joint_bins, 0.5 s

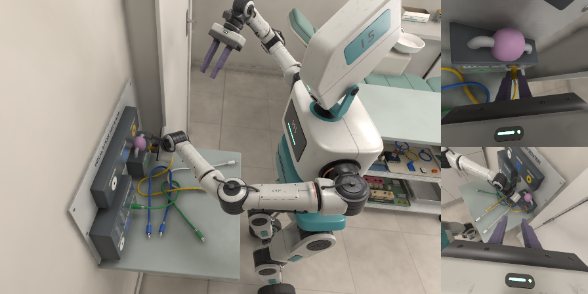R joints 84 79 -40 115 -67 91 -2, 412 -287 374, 44 46 -77, 72 -70 0, 39. L joints 76 -4 -89 55 -108 43 63, 621 -180 60, 39 -53 -75, -10 -84 54, 16. Torso joints 362. Base. Camera 481 648 996, -11 -66 -74, -99 6 10

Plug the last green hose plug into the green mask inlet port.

128 128 128 128 128 128 128 79 128 128 128 128 128 128 128 80 128 128 128 128
